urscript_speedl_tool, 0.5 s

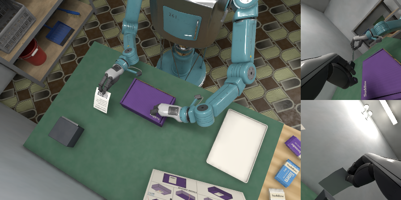R -282 811 311, -56 40 -73, -19 -92 -35, 0, tips 15 42 123, 21 51 125, 5 52 124. L -34 841 211, -46 89 7, 87 47 -14, 8, tips 15 -35 124, 21 -58 125, 4 -58 125. Base. Camera 1847, -8 95 31, 100 8 0

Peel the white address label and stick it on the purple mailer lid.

speedl(in_tool([0.172, -0.054, -0.143, -0.11, -0.01, 0.02]), a=5) # right
rq_move(254) # right
set_thumb([0.000, -0.002, 0.002]) # right
set_index([-0.001, -0.002, -0.002]) # right
set_middle([0.000, -0.003, 0.000]) # right
speedl(in_tool([0.000, 0.000, 0.000, 0.00, 0.00, 0.00]), a=5) # left
rq_move(234) # left
set_thumb([0.000, 0.000, 0.000]) # left
set_index([0.000, 0.000, 0.000]) # left
set_middle([0.000, 0.000, 0.000]) # left
set_base([0.000, 0.000, 0.000])
